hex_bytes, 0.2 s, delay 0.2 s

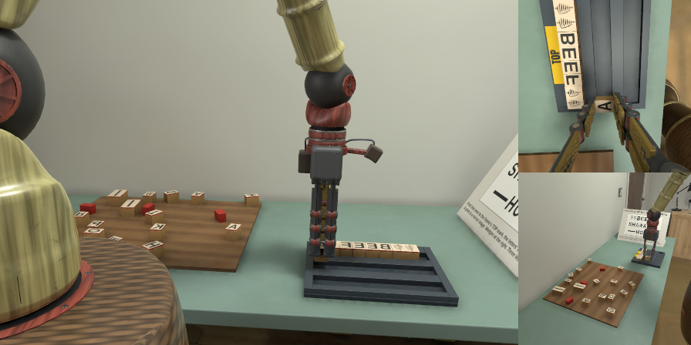R 114 322 772, -1 100 -1, -13 -1 -99, 33. Base. Camera 386, 0 25 97, 100 0 0

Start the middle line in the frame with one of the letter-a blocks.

7F8805863800800800D10800800800
